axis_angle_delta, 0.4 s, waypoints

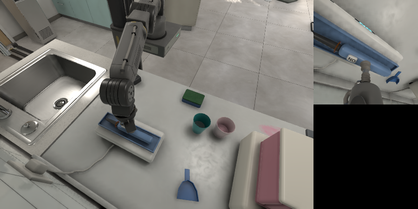R 300 -651 84, 10 -7 -99, 66 75 2, 0. Base. Camera 482 -814 582, -25 51 -82, 89 45 0

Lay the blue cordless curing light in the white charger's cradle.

position: 0.0 0.0 -0.4; rotation: -0.65 -0.75 0.10 0.1
base: 0.0 0.0 0.0
